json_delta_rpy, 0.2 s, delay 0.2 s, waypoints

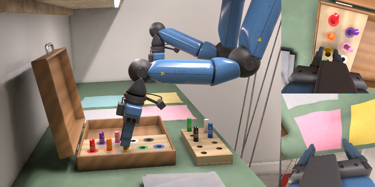R 398 -340 161, 0 0 -100, 1 -100 0, 94. L 576 231 73, 26 0 -97, 0 -100 0, 36. Base. Camera 583 1243 449, -6 -97 -22, -100 7 -4

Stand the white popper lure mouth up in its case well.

{"right": {"position": {"x": -0.4, "y": 0.3, "z": -0.5}, "rotation": {"roll": 0.3, "pitch": 0.0, "yaw": -0.5}}, "left": {"position": {"x": -0.1, "y": 0.0, "z": 1.8}, "rotation": {"roll": 0.0, "pitch": 0.2, "yaw": 0.0}}, "base": {"forward": 0.2, "left": 0.0, "turn_left": 0.0}}
